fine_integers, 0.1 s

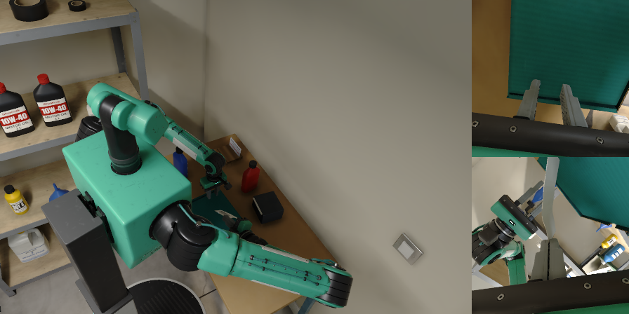R 385 -73 209, 13 96 -24, -54 -13 -83, 0. L 459 94 142, -1 0 -100, -98 18 1, 29. Base. Camera -199 -615 1406, 51 46 -72, 73 -68 8
38509,-7320,20885,-17180,6012,2852,0,45869,9437,14172,20086,-23998,-125,2855,0,0,0

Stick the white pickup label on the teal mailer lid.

38587,-7335,20811,-17139,5979,2900,0,45862,9416,14179,20085,-23997,-121,2855,-11,0,1
